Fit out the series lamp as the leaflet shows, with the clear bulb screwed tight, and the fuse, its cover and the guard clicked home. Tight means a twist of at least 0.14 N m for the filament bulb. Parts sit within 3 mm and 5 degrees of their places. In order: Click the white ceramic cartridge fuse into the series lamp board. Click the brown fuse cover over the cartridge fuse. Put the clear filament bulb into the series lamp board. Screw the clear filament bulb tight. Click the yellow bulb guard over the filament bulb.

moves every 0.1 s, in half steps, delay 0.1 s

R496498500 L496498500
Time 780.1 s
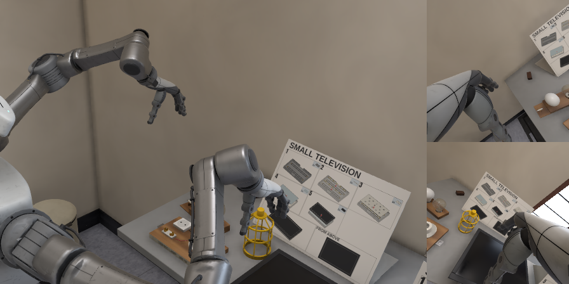C527 R534686507500600500574500567104t509490633i525612635m507613635r489613631e496676413 L469671621500600500426500433104t509510633i525388635m506387635r489387631e372644636

Li499500500m500502500
L497498501i497500500m499521498r500511501
Li494500500m499547484r499545493
Li493500500m500557458r499563468
Lm501539455r500551443
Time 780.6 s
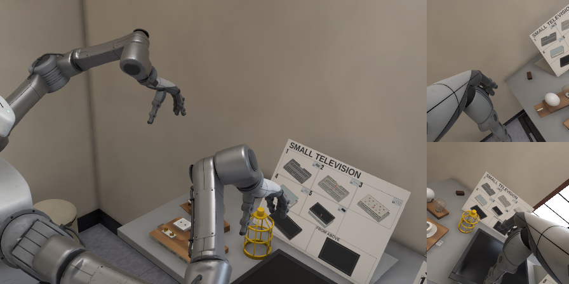C527 R534686507499600500574500567104t509490633i525612635m507613635r489613631e496676413 L469671621500600500426500433093t509510633i521388635m506414631r488406632e372643636

Lm501516469r500522451
hold
Lm500501493r501500493
Lt500498501i499501500
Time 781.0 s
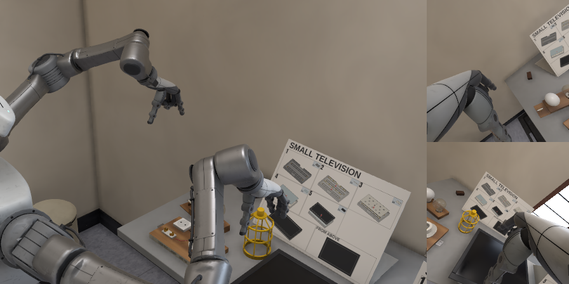C527 R534686507499600500574500567104t509490633i525612635m507613635r489613631e496676413 L469671621500600500426500433073t509510633i517389635m506453586r488457575e372643636

L501512498498500499500t501494501i500504501
L507534497495500497500t502491500i500506500
L514562493493502493500t502490500i500507499
L522584493489502491500t501494499i500507499
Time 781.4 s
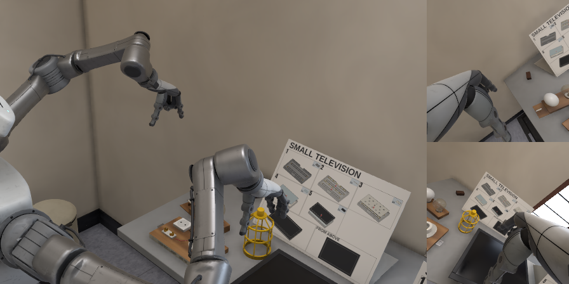C527 R534686507500600500574500567104t509490633i525612635m507613635r489613631e496676413 L470674620501600499426500433064t510504635i516395636m506453581r489457572e372645637

L525598490488502490500t501495499i500507499
L526604489488502490500t501493499i500509496
L528606487486502489500t502491496i500510493
L529606488486502489500t503490492i500510490
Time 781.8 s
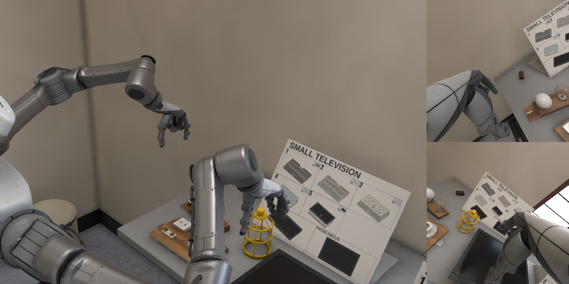C527 R534686507499600500574500567104t509490633i525612635m507613635r489613631e496676413 L475691618506599492425499434051t511496634i517404635m506453581r489457572e373658640

L528606490486502489500t502490490i500509492
L528606490486502489500t502491493i500509496
L525602490488502490500t502491496i501509499
L525598490488502490500t501493499i501510500
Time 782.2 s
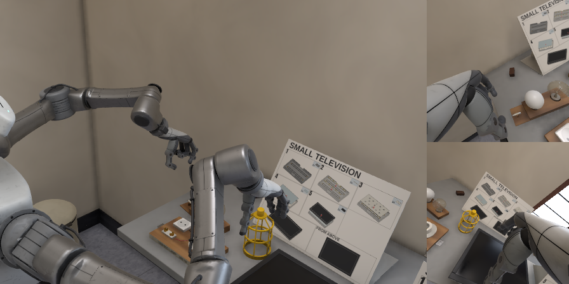C527 R534686507499600500574500567104t509490633i525612635m507613635r489613631e496676413 L482713615512598482424498435030t514483624i517419624m506453581r489457572e375673641

L520586491490500489500t501495500i501511500
L512570493t500496500i501511500
L504552498498500496500t501495500i501505500
L500542500t501494500i501505500
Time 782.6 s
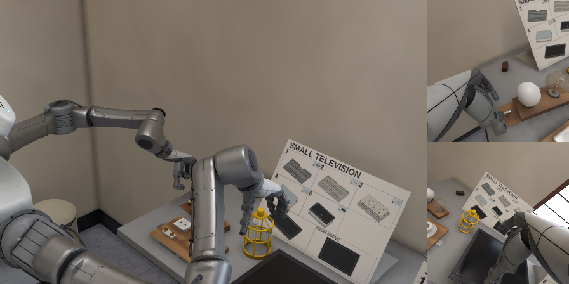C527 R534686507499600500574500567104t509490633i525612635m507613635r489613631e496676413 L488734613518595474423498436015t516474622i518433624m506454580r489457572e376685640

L497528501t501492500
L497514501t501495500
Lt501495500
L498498499
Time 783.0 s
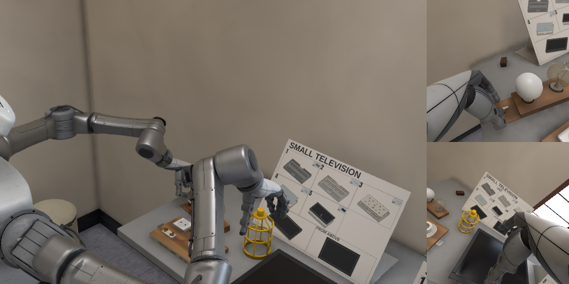C527 R534686507499600500574500567104t509490633i525612635m507613635r489613631e496676413 L488741613519595474423498436004t517466622i519437624m506454580r489457572e376689640

Lt500496499i500505498m500499499r500500499
Lt500499500i499501500m500499500r501500500
Lt500498499i500502499
Lt500499500i500498500
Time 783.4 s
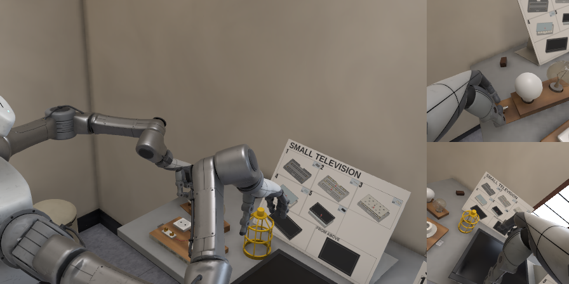C527 R534686507499600500574500567104t509490633i525612635m507613635r489613631e496676413 L488741613519595474423498436000t518462622i519439624m507453580r489457571e376689640

Li500499500
L494496501r499500500
L493496500
hold
hold
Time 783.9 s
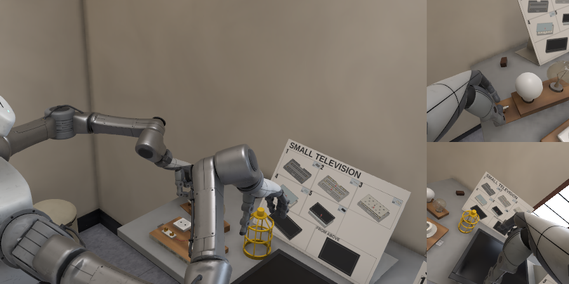C527 R534686507499600500574500567104t509490633i525612635m507613635r489613631e496676413 L488740613519595474423498436000t518461622i519438624m507453580r489457571e375689640

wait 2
Rr500489501
Rr499455493
Ri501500500r499437468
Rr500449443
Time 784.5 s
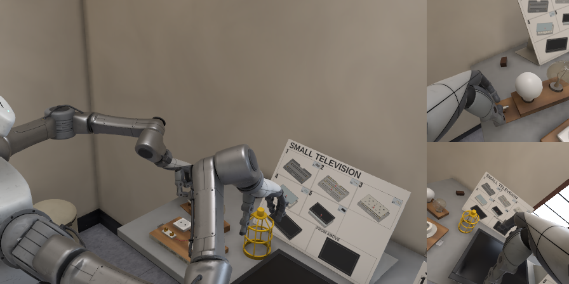C527 R534686507499600500574500567104t509490633i525612635m507613635r488594632e496676413 L488740613519595474423498436000t518461622i519438624m507453580r489457571e375689640

Rr500478451
Rr501497475
Rr501500493
Rr501500498
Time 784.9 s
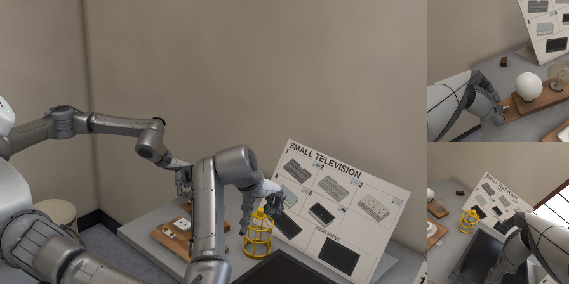C527 R534686507499600500574500567104t509490633i526612635m507613635r488543573e496676413 L488740613519595474423498436000t518461622i519438624m507453580r489457571e375689640

L500508500
L501526498
L501532498
L498526499
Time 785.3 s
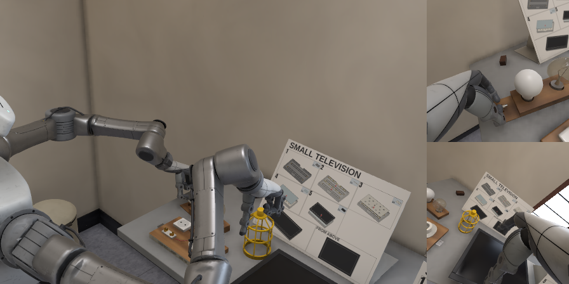C527 R534686507499600500574500567104t509490633i526612635m507613635r489543571e496676413 L488744613519595474423498436000t518461622i519438624m507453580r489457571e376690640

L497514501
hold
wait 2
Lt500499500i500502500
Lt500496500i500505500
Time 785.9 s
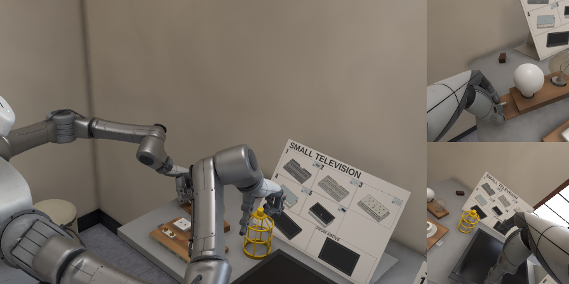C527 R534686507499600500574500567104t509490633i526612635m507613635r489543571e496676413 L488747613519595474423498436000t518461622i519438624m507453580r489457571e376692639

hold
Lt501496500i501505500
Lt501496501
L498492499t500498500i500502499
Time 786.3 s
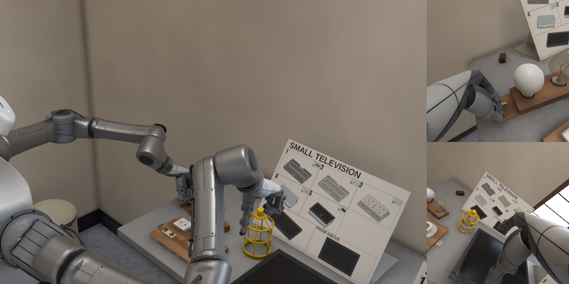C527 R534686507499600500574500567104t509490633i526612635m507613635r489543571e496676413 L488747613519595474423498436000t518458622i520442624m507453580r489457571e376692639

L498484499498500499500t500496498i500505497m500500497r500499498
L498472499t501494496i501507495r500500497
L496468500t500495497i501505497m500500496r500500497e503496499
L496478500t500496498i500503498m500500497r500500497e503496499
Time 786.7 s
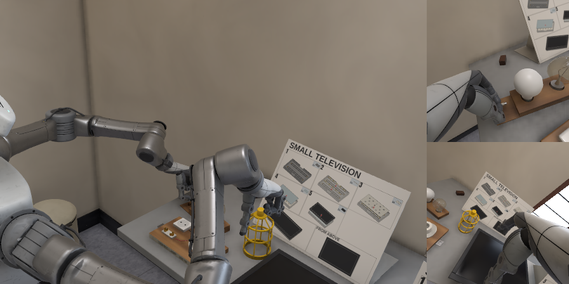C527 R534686507499600500574500567104t509490633i526612635m507613635r489543571e496676413 L488743613519594473423498436000t518458622i519443624m507453578r489457569e376691640

Lt500497499i500502499m500500497r500500497e504504498
Lm500500497r500499497
hold
L497496501
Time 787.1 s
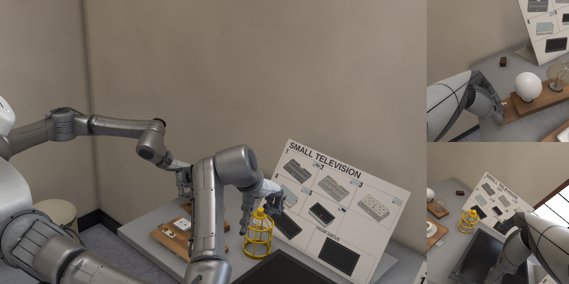C527 R534686507499600500574500567104t509490633i526612635m507613635r489543571e496676413 L488741613519594473423498436000t518458622i519442624m507452574r489456565e376691640

L497486501
L497474501
L497468498
L497468498
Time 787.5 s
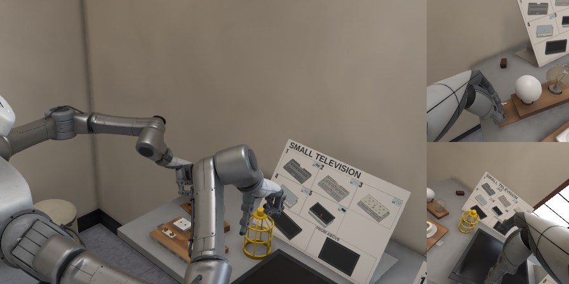C527 R534686507499600500574500567104t509490633i526612635m507613635r489543571e496676413 L488738613519594473423498436000t518458622i519442624m507452573r489456565e376689640

L497470498
L496470495
L495470492
L494470491
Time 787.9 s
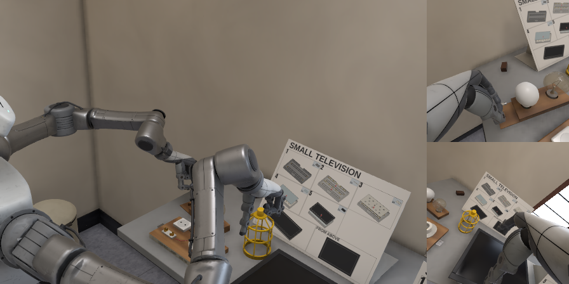C527 R534686507499600500574500567104t509490633i526612635m507613635r489543571e496676413 L488732612519594473423498436000t518458622i519442624m507452573r489456565e376686640

L495472490
L493474488
L493476486
L490476479500498500500
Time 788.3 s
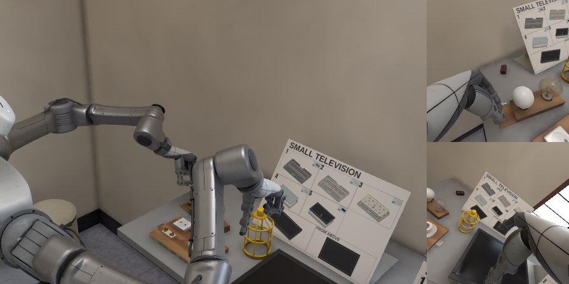C527 R534686507499600500574500567104t509490633i526612635m507613635r489543571e496676413 L487727610519594473423498436000t518458622i519442624m507452573r489456565e376683640

L485474461497496498500
L477476440496492495500
L468486417494490494500
L463498400493490496500t501496498
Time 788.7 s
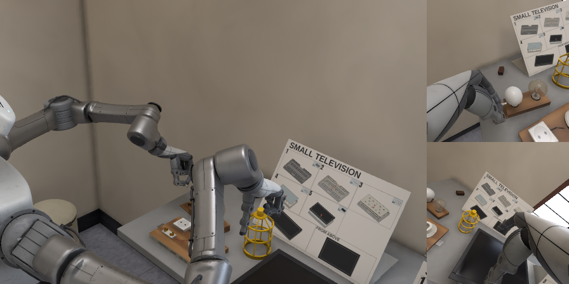C527 R534686507499600500574500567104t509490633i526612635m507613635r489543571e496676413 L485723602522594472425498434000t518458622i519442624m507452573r489456565e377680640

L461508391493490496500t501495498i501503499m500500499r500499499
L463514392493490496500i501504498m500500498r500499498
L467520404493490496500t501494498i501505498m500500497r500499498
L470526421495490497500t501494497i501506497m500500497r500499497
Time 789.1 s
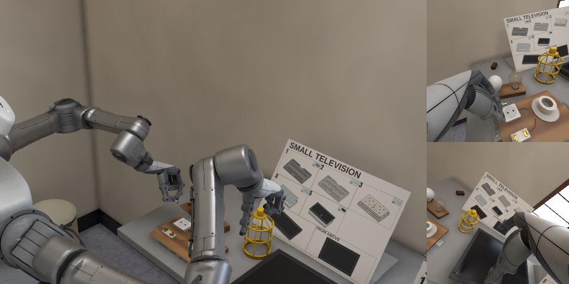C527 R534686507499600500574500567104t509490633i526612635m507613635r489543571e496676413 L477724578529591470431498427000t518458622i520442624m507452572r489455563e382681638

L478532445497494498500m500499497
L486534467t501495498i501505498
L490538482t500497499i500503499m500499500
L495540490m500500502r500501501e505532492
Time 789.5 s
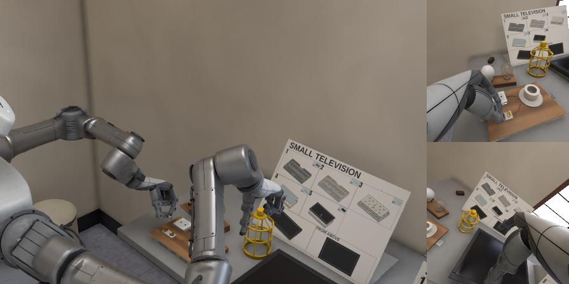C527 R534686507499600500574500567104t509490633i526612635m507613635r489543571e496676413 L473730568532590469434498425000t518457622i520442624m507452568r489454561e387686634

L496536495i500503498r500501502e499536494
L497530498m500501502e497528498
L497518501e498514499
L497508501
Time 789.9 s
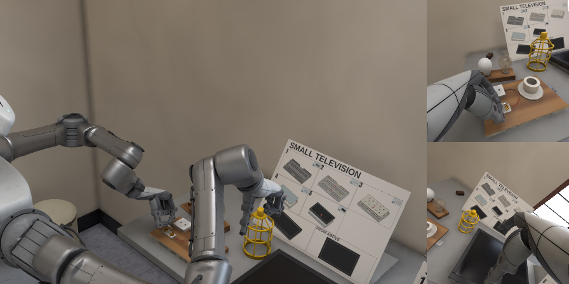C527 R534686507499600500574500567104t509490633i526612635m507613635r489543571e496676413 L473738567531590469434497425000t518458622i519442624m507452570r489455563e388692633

hold
hold
L498508499499498497500
L498516499498496496500
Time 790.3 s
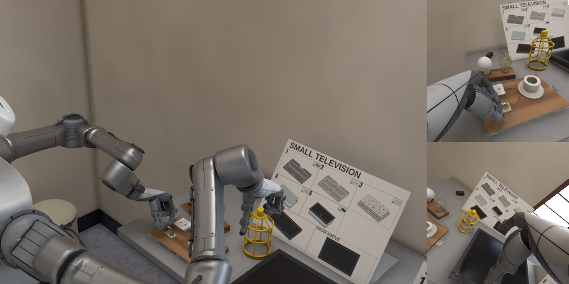C527 R534686507499600500574500567104t509490633i526612635m507613635r489543571e496676413 L473739567531590469434497425000t518458622i519442624m507452571r489455563e388693633

L498518499
L498516499
L498518499
L496520500t501496498
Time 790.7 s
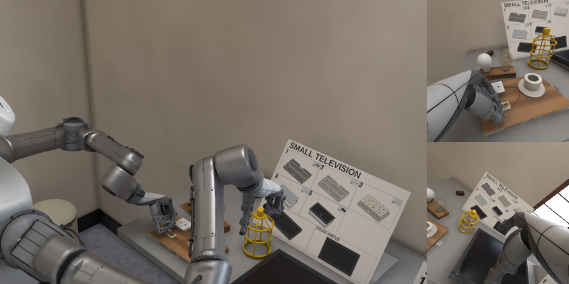C527 R534686507499600500574500567104t509490633i526612635m507613635r489543571e496676413 L473742567533589469435497424000t518458622i519442624m507452571r489455563e387696633

L496516500500500500500t501495498i501504499
Lm500499499r500499499
Lt501494498i501505499m500499498r500499498
Lm500499498
Lt501495499i500504499m500500499
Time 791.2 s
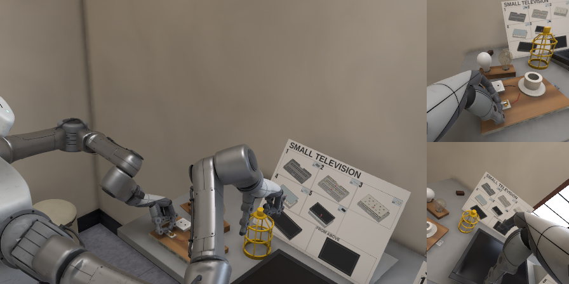C527 R534686507500600500574500567104t509490633i526612635m507613635r489543571e496676413 L473744567534589469435498424000t518458621i520442623m507451569r489454561e387697633

L496508500t500498500i500501500m500500501r500500501
L496504500t500501500i500499500
L496502500
L497500501t500502500i500499500
L496496500i500498500
L496490500t499504500i499496501
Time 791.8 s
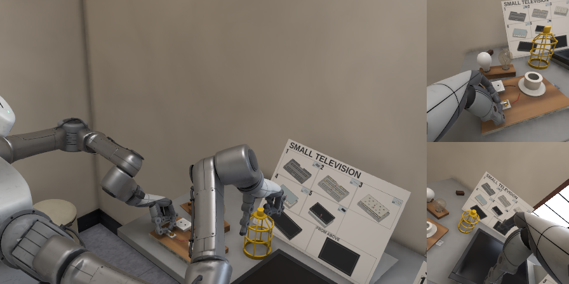C527 R534686507499600500574500567104t509490633i526612635m507613635r489543571e496676413 L473744567533589469435498424000t518459621i520441622m507451570r489454562e387696633

L496472500t499504500i499495501
L497454501m500501504r500501503
L496442502i499497500m500501506r500501505
L494438506t500501501m500500506r500501506
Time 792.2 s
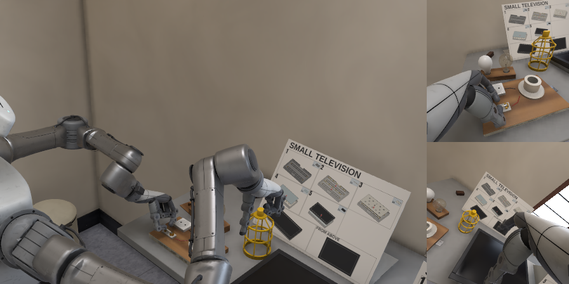C527 R534686507499600500574500567104t509490633i526612635m507613635r489543571e496676413 L473740567533589469435497424002t518463621i519437623m507451570r489454562e387693633

L488438511m500501505r500501505
L485440516m500501504r500502504
L478442524500498500500t500501500m500500502
L469444533500494500500i500500501m500500502
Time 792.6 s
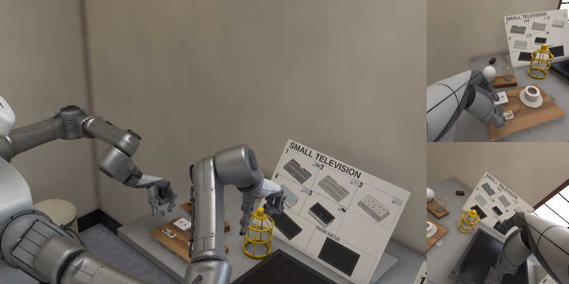C527 R534686507499600500574500567104t509490633i526612635m507613635r489543571e496676413 L472726569534589469435498424004t517464622i519434623m507453578r489456570e386685635

L454444549500488500500
L440446566500484500500
L430456579500484500500
L426466585500484500500
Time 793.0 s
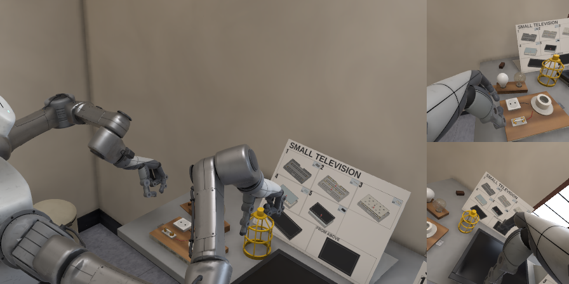C527 R534686507499600500574500567104t509490633i526612635m507613635r489543571e496676413 L463715579536589472441498419005t517465622i519434624m507453580r489457571e376677641

L425470587499484502500
L425472587499484502500
R498498499 L427474584500484500500
L431476577500484500500
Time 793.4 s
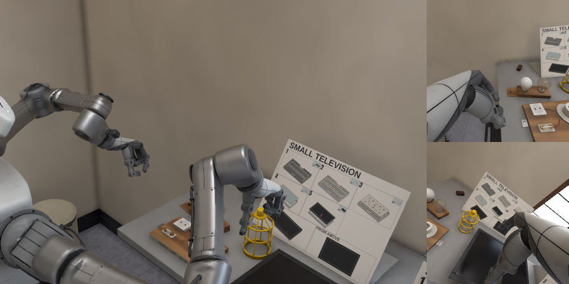C527 R534686507499600500574500567104t509490633i526612635m507613635r489543571e496676413 L449708597539589475451498413005t517465622i519434624m507453580r489457571e354672647

L446480558502488501500
L464486541501492503500
L483494520
L493498507500498500500
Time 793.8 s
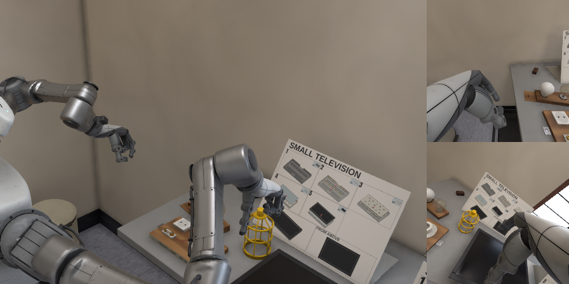C527 R534686507500600500574500567104t509490633i526612635m507613635r489543571e496676413 L438705609541589479458498409005t517465622i519434624m507453580r489457571e337668649

hold
L498498499
hold
hold
R496478500
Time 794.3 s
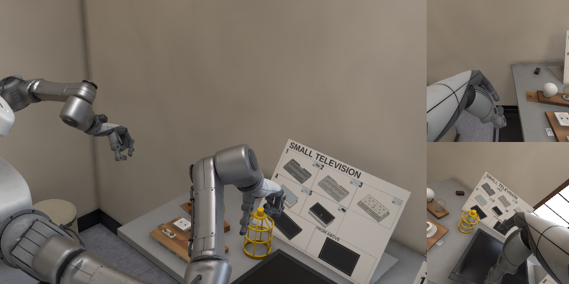C527 R534686507499600500574500567104t509490633i526612635m507613635r489543571e496676413 L437704611541589479459498409005t517465622i519434624m507453580r489457571e336668649

R496458500
R498434499
R498422499
R496416500
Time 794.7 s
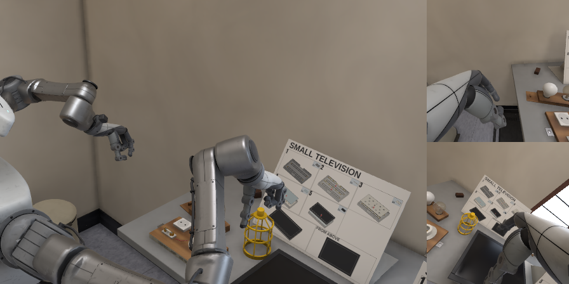C527 R534681507499600500574500567104t509490633i526612635m507613635r489543571e497673415 L437704611541589480459498409005t517465622i519434624m507453580r489457571e336668649

R496422500
R497438501
R497458501
R498478499
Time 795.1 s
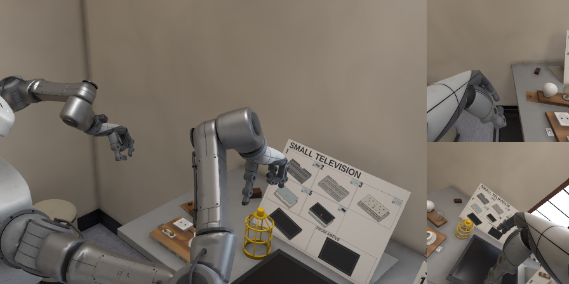C527 R534664507499600500574500567104t509490633i526612635m507613635r489543571e500666421 L437704611541589480459498409005t517465622i519434624m507453580r489457571e336668649

hold
hold
R496498500
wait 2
R496496500
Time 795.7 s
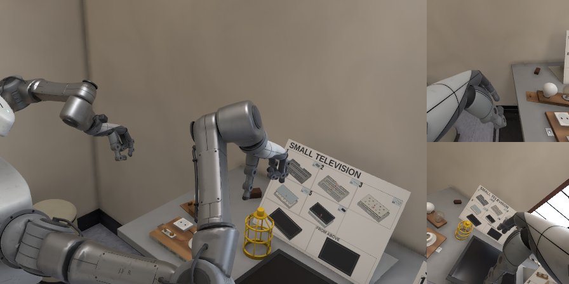C527 R534661507499600500574500567104t509490633i526612635m507613635r489543571e500665422 L437704611541589479459498409005t517465622i519434624m507453580r489457571e336668649

R494496498
hold
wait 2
R497498501
R500496507502498497500
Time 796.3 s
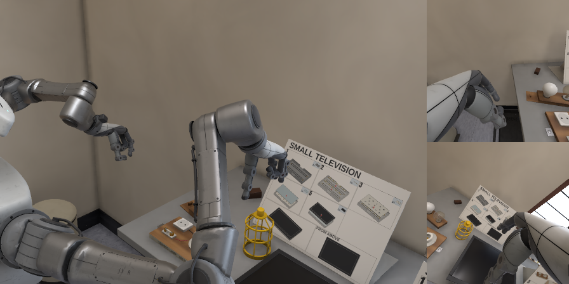C527 R534660507500600500574500567104t509490633i526612635m507613635r489543571e500665422 L437704611541589479459498409005t517465622i519434624m507453580r489457571e336668649

R504496517504496493500
R508496529507492490500e507506512
R511494543508488484500e507502514
R515488555512486477500e510504521
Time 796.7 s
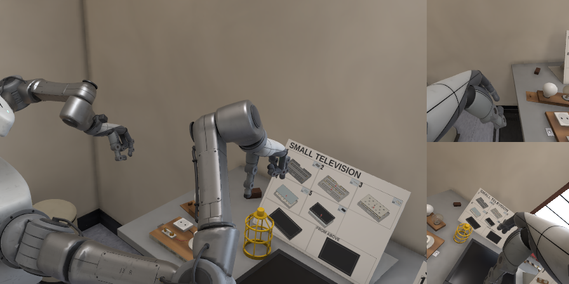C527 R535660509502600502572497569104t509490633i526612635m507613635r489543571e501666423 L437704611541589480459498409005t517465622i519434624m507453580r489457571e336668649

R515484569516482472500e513510525
R516480582517476466500e515514529
R510476595519470460500e515514531
R502470604520466454500e514510533
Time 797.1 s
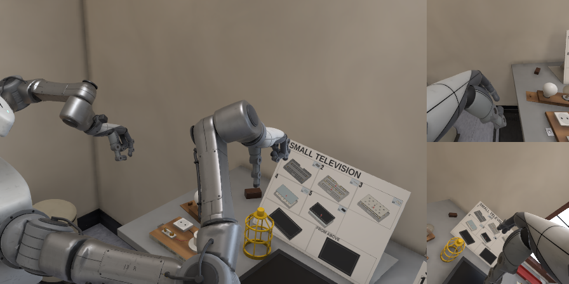C527 R540657525521597513559477577104t509490633i526612635m507613635r489543571e503667428 L437704611541589480459498409005t517465622i519434624m507453580r489457571e336668649

R488464614521462445500e515512536
R472456620523456439500e515514539
R462444621522452429500e515510543
R460424613519452412500e514504548
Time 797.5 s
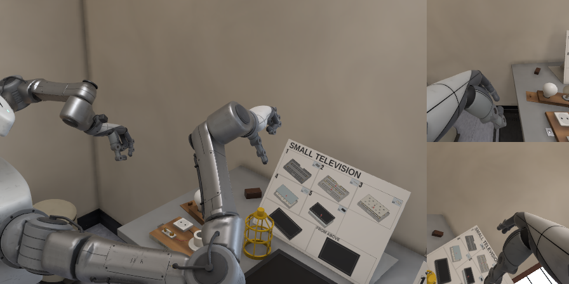C527 R540649549548581534524450584104t509490633i526612635m507613635r489543571e506668435 L437704611541589480460498409005t517465622i519434624m507453580r489457571e336668649

R458404602516456394500e513498549
R444400594514458378500e511494550 Le503512502
R415410590512456367500e510490551
R384430587508456360500e509490556
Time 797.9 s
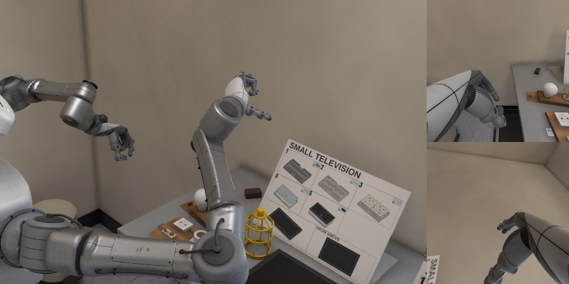C527 R532630572574530560459450576104t509490633i526612635m507613635r489543571e509666445 L437704611541589480459498409005t517465622i519434624m507453580r489457571e336668649

R366452578506458351500e507486555
R371470567505466339500
R391492554503474330500
R402518544501476329500
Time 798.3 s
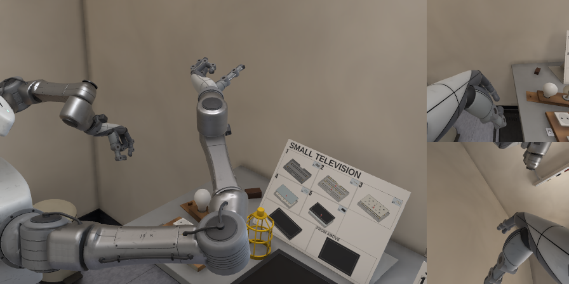C527 R507616589546458578421520558104t509490633i526612635m507613635r489543571e510662455 L437704611541589480459498409005t517465622i519434624m507453580r489457571e336669649

R388546533497470336500
R363566516492460347500e489444538
R361584498484456359500e484436535
R388598485477458366500e481434533
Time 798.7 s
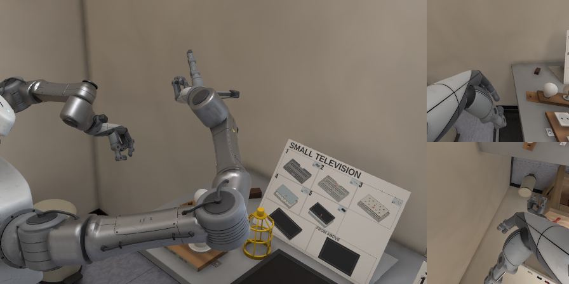C527 R484621596476445580470583547104t509490633i526612635m507613635r489543571e509652462 L437704611541589479459498409005t517465622i519434624m507453580r489457571e336669649

R436604478473464373500e478434531
R479602474467470381500e477438528
R514590471466476390500
R542570468465482399500
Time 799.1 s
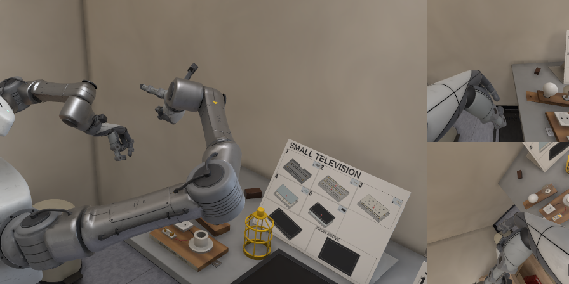C527 R463648592428517567550580534104t509490633i526612635m506613635r489543571e504639467 L437704611541589479459498409005t517465622i519434624m507453580r489457571e336669649

R559548467467486407500
R568528465468492417500e476454518
R568512468472498429500e480464516
R565500470475502439500e481468514
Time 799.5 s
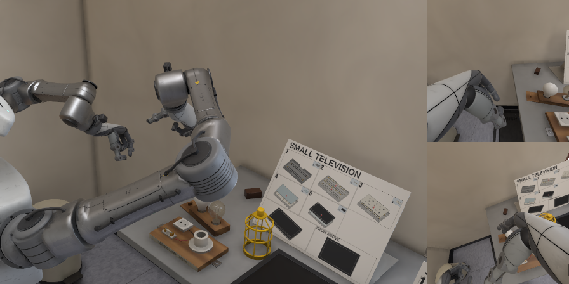C527 R475662585452572550588539527104t509490633i526612635m506613635r489543571e499628469 L437704611541589479459498409005t517465622i519434624m507453580r489457571e336669649

R558490473479502448500
R546486477483504460500
R534486481488504471500
R520490487491502480500
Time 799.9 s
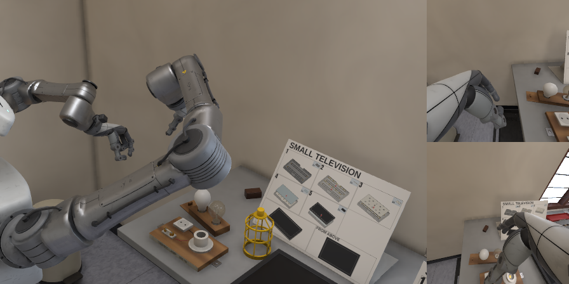C527 R490662579484591537597508522104t509490633i526612635m506613635r489543571e496622470 L437704611541589479459498409005t517465622i519434624m507453580r489457571e336669649

R510494492495502490500
hold
R498498499
hold
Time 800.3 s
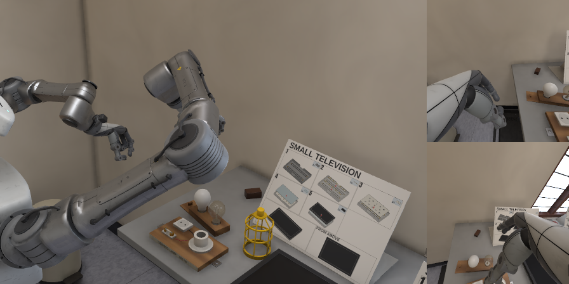C527 R493661577493594533598500521104t509490633i526612635m506613635r489543571e494620471 L437704611541589479459498409005t517465622i519434624m507453580r489457571e336669649

hold
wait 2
R500498496
hold
hold
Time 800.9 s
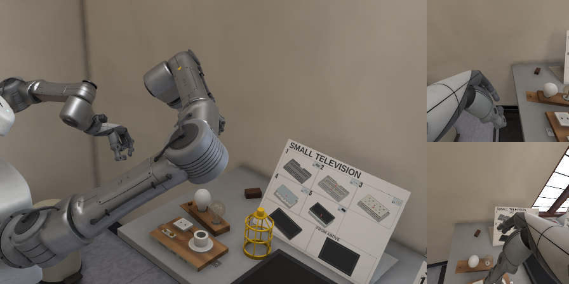C527 R493661577493594533598500521104t509490633i526612635m506613635r489543571e494620471 L437704611541589479459498409005t517465622i519434624m507453580r489457571e336669649

hold
R510514511t501505501i500496501m500497500 L489498510500498500500
R523532524t501508501i500493501m500493500 L477498521500496500500
R537554538t502510500i500491500m500491500 L468498531500494500500
